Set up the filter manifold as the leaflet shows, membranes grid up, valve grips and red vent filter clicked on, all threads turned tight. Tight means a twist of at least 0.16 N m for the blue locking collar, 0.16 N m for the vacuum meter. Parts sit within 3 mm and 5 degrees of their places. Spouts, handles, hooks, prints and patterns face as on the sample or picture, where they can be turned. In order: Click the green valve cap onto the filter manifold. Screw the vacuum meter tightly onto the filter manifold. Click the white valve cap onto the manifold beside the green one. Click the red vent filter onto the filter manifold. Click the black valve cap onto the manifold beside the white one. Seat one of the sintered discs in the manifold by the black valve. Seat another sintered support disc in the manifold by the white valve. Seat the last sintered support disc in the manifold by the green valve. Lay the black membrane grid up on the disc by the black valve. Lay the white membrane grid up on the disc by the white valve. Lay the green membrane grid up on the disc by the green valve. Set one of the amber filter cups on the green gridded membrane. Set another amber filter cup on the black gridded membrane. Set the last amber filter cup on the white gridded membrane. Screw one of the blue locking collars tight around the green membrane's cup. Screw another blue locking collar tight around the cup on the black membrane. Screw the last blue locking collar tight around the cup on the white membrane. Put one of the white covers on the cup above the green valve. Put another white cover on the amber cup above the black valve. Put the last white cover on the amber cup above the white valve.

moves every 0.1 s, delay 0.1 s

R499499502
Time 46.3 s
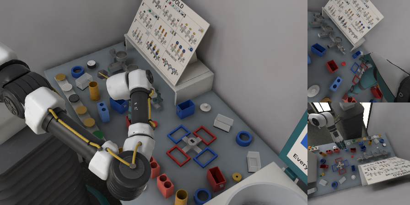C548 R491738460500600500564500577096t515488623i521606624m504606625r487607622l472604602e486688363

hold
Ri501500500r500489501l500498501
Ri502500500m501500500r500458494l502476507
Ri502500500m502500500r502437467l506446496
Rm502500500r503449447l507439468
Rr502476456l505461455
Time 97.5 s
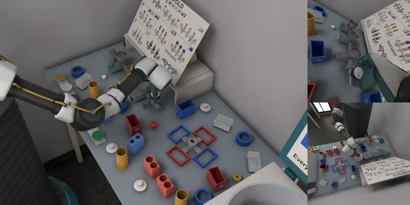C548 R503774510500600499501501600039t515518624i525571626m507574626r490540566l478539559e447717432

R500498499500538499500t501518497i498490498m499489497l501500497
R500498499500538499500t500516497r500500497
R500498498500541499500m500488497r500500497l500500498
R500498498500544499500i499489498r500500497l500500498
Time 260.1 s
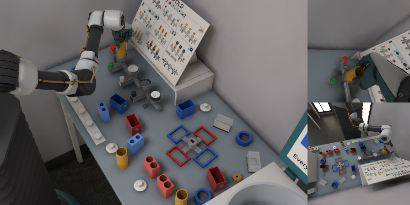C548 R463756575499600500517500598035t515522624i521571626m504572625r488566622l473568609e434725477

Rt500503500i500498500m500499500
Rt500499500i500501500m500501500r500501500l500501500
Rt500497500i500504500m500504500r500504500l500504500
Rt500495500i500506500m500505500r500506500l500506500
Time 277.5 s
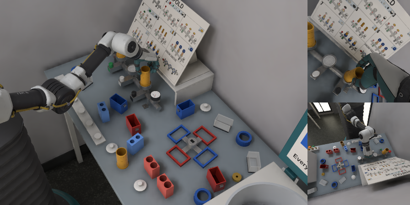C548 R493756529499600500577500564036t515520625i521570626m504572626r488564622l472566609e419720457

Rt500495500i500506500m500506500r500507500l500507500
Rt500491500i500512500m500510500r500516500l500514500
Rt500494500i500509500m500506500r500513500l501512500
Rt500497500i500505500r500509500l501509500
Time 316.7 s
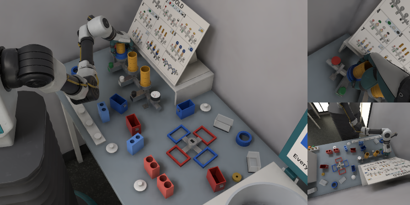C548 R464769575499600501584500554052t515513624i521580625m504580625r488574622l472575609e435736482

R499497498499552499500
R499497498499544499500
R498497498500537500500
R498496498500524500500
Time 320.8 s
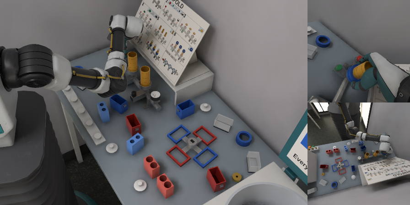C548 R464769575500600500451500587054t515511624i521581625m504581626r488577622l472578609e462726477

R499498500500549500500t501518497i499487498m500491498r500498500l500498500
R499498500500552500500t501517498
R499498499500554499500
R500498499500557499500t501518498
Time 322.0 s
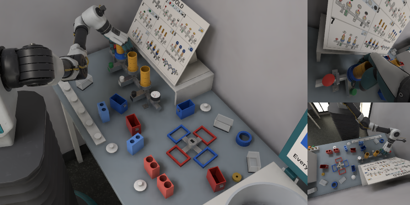C548 R464769575500600500598500483053t515513624i521580625m504580625r488574622l472576609e425723499

R498497498500510500500
R498497498500502500500
hold
hold
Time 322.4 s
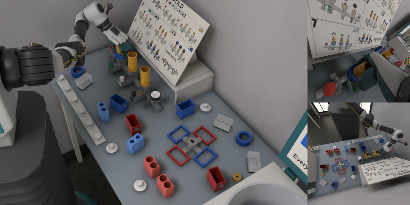C548 R464769575500600501592500462053t515513624i521580625m504580625r488574622l472576609e424716505

R498497498500497500500t500515498i500490499m500494499
R498497498500492500500t500506500i500496500m500498500
R499497499500479500500t500499500i500501500m500501500r500501500l500501500
R499497499500467500500t499497500i500503500m500503500r500503500l500503500
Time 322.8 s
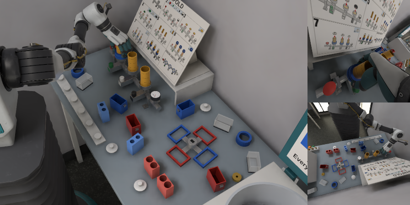C548 R464769575500600501594500466053t516513625i521581625m504581626r488574622l472576609e424718503

R499498498500459500500t499495500i500504500m500504500r500506500l500506500
R500498498500452500500t499494500i500504500m500505500r500512500l500511500
R500499499500447500500t500497500m500502500r500509500
R500498499500446500500i500501500
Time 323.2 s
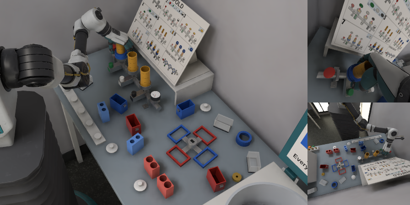C548 R464769575500600500598500521062t515508625i521586625m504585626r488581622l472583610e429731489

R499498499500445500500t500501500i500499500
R499498499501444500500
R499498499501445500500
R499498499500446501500
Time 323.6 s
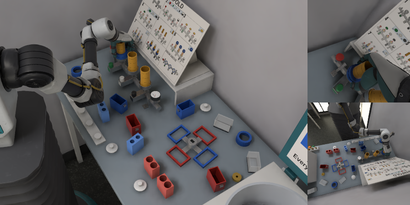C548 R464769575500600500554500584064t515507625i521586625m504586626r488586622l472588609e443737475

R499498499500448501500
R500498499500451501500
R500498499500453501500
R499497500500454501500
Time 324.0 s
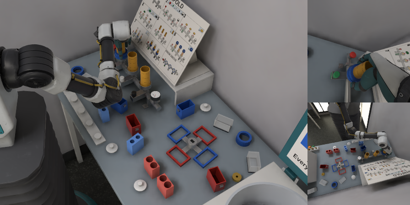C548 R464769574501600500482500598063t515508625i521586625m504586626r488586622l472588609e459731472

R499498500500454501500
R500498499500458501500
R499498499500467501500l500501500
R498498499500479500500
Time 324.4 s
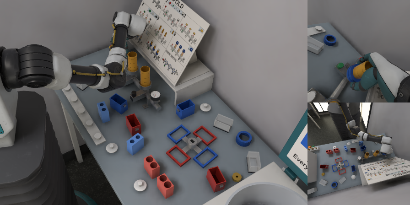C548 R464769575500600500427500568063t515508625i521586625m504586626r488586622l472588609e461721484

R499498498500490500500
hold
Rl500501500
R499497499
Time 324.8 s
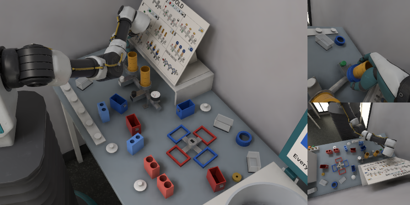C548 R464769575500600500415500553063t515508625i521586625m504586626r488586622l472589609e458717490

Rt500504500i500495500m500495500r500496499l501497500
R498498499501501500500l500497500
R499498499501504500500t500504500i500495500m500495500r500495500l500498500
R499498498500508500500t500499500i500495500m500494500r500495500l499502499
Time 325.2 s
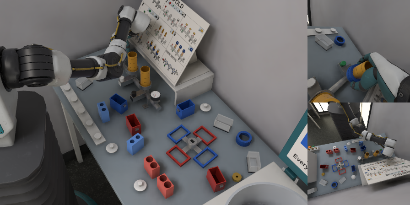C548 R464769575500600500416500553057t515510625i521582625m504582626r488583621l473584611e459717490

R499498498500515500500i500499500m500494500r500495500l499503498
R500499498500528499500t500502500m500499500r500495500l499499498
R501499498500540499500t501511499i499497500m500499499l499495498
R500498498500545500500t501517498i499492499m500496498
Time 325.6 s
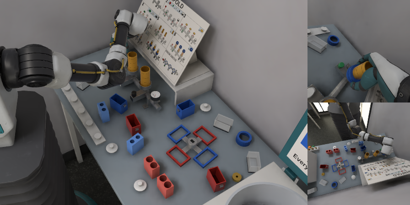C548 R464769575500600500430500572056t515509625i521581625m504579626r488577621l473583611e461722482

R499498499500545500500t501518498i499489499m500494498
R499498499500547500500t501518498i500486498m500491498r500498500l500498500
R499498499501549500500r500497500l500498500
R499498499501553500500
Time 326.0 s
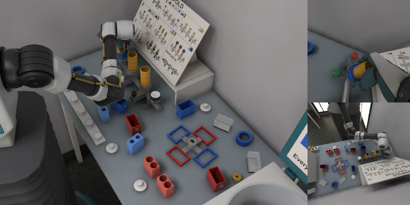C548 R464769575500600500488500599053t515513624i521581625m504580625r488575622l472577609e458731472

R499498499500555500500
R499498499499557500500
R499497499499558499500
R499497499499558499500
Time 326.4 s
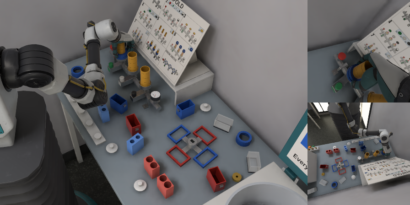C548 R464770575499600500561500579052t515513624i522581625m503580625r488573622l472576609e442737476

R499497499500558499500
R499497499500555499500
R498497498499549499500
R498497498499542500500
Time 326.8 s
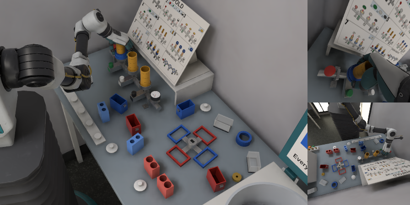C548 R464770575500600501600500510052t514513624i522580625m503579625r488573622l472576609e428730492

R498496498499533500500
R498496498499519500500
hold
R498496498500501500500
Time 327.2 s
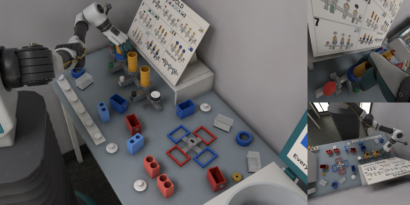C548 R464770575500600500593500464052t514513624i522580625m503580625r488573621l472576609e424716504

hold
hold
R498496499500497500500t501512499i499492499m501495499
R498497499500492500500t500503500i500498500m500499500
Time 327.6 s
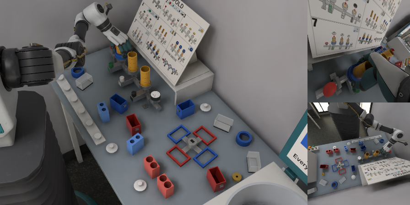C548 R464770575500600501593500463052t515513624i522580625m503579625r488573622l472576609e423716504

R498497499500480500500t500498500i500501500m500501500r500502500l500502500
R499497499500468500500t500496500i500503500m500503500r500504500l500504500
R499497498499460500500t500494500i500505500m500505500r500509500l500509500
R500498498499453500500m501505500r500512500l500511500
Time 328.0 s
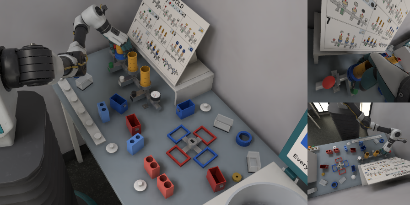C548 R464769575500600501599500488057t515511625i522583625m503582626r488574622l472577609e425725497

R500499499500448500500t500498500i499502500m501503500
R500499499500446500500
R499499498500446500500t500501500i499499500
R499499498500445500500m500499500
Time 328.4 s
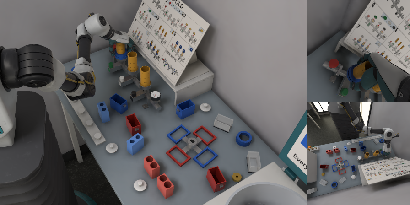C548 R464769575500600500583500556065t515507625i521587625m504587626r488586622l472588609e435736482

R499498499500446501500
R499498499500446501500
R499498499500447501500
R500498499500450501500
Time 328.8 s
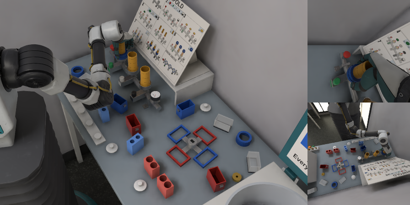C548 R464769575501600500518500598063t515508625i521586625m504586626r488586622l472588609e452735472

R500498500500453501500
R500498500500455501500
R500498499500455501500
R500498499500459501500
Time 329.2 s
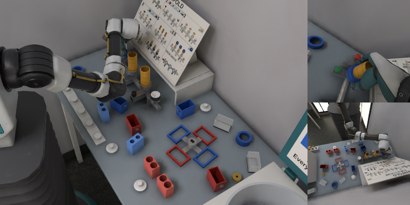C548 R464769575501600500451501587063t515508625i521586625m504586626r488586622l472588609e462726477

R499498499500468501500
R498498499500479501500
R499498498500490500500
hold
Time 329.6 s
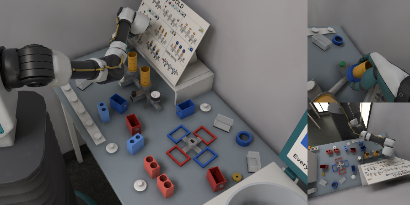C548 R464770575500600500417500555063t515508625i521586625m504586626r488586622l472588609e459718489

R499498498
hold
Rt500504500i500495500m500495500r500495500l500494500
R499498499500501500500
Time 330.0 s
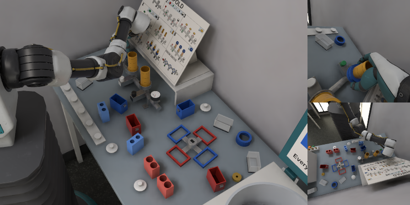C548 R464770575500600500415500553063t515508625i521586625m504586626r488586622l472588609e458717490

R499498499500504500500t500504500i500495500m500495500r500495500
R499498498500508500500t500499500i500495500m500494500r500495500l500495500
R499498498500516500500i500499500m500494500r500495500l500495500
R500498498500529499500t501501500m500499499r500495500
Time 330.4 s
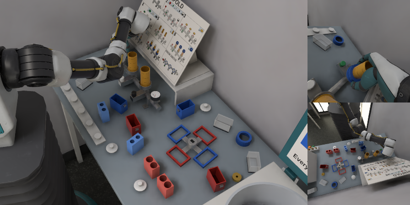C548 R464770575500600500418500558056t514510625i521581625m504580626r488580622l472581609e459719488

R500498498500539499500t501510500i500497500m500499499
R500498498501543500500t501517498i500492499m500496498
R499498498501545500500t501519498i500489499m500493499
R499498499500546500500t501517498
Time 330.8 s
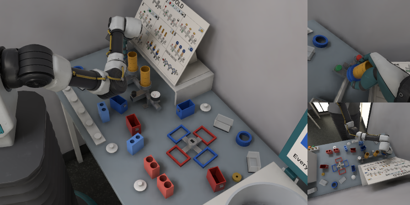C548 R464770575500600500456500590053t515512625i521581625m504580625r488576622l472578609e462727476

R498498500500549500500t501517497i499486498m500490498r500497500l500497500
R498498499500551500500
R499498499500554500500i499487498
R499498499500557500500t502518498
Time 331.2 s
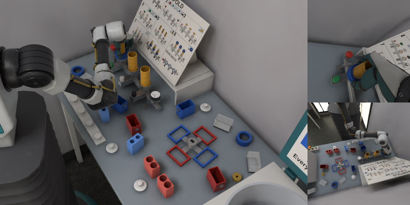C548 R464770575500600500523500597052t514513624i521580625m504580626r488573622l472575609e451735472

R499498499500558499500
R499497499499559499500
R498497499499557500500
R498497499499556500500
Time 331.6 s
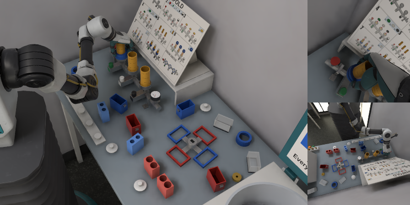C548 R464770575500600501587500550052t515512624i521580625m504579625r488573622l472575609e434736483

R498497499499548499500
R498497498499540499500
R498497499500534500500
R498497499500523501500
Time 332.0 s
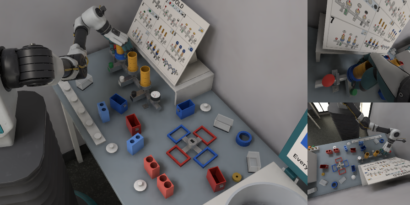C548 R464770575501600501598500483052t514512624i521580625m504579625r488573622l472575609e425723499

hold
R498496498499503500500
hold
hold
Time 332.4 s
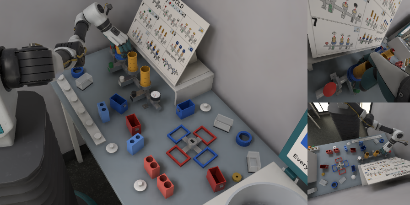C548 R464770575500600501593500463052t514512624i521580625m504579625r488573622l472575609e424715505

R498497499500497500500t502516498i499490499m500493499
R498497499500492500500t501507500i500496500m500497500
R498497499500480500500t500499500i500501500m500501500r500501500l500501500
R499497499500468501500t499497500i500502500m500502500r500503500l500503500
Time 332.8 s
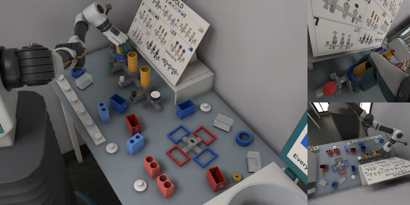C548 R464770575501600500594500467053t515512624i521581625m504580626r488573622l472575609e424717503

R499497499500459501500t499495500i500504500m500504500r500505500l500505500
R499498498500453500500t500495500i500504500m501505500r500513500l501511500
R499499498500448500500t500497500i500503500m501505499
R500499498500446500500t501499500i500501500m500502499l501505500
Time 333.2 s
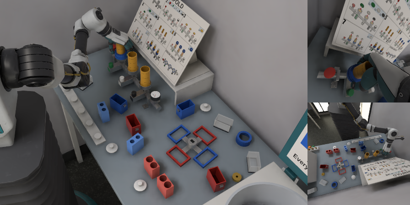C548 R464769575500600500598500521062t514508625i521585625m504584626r488579622l472581609e429731490

R500498499501445500500t501501500l500502500
R499499499501444500500l500502500
R499498499500445500500t500501500
R499498499500446500500
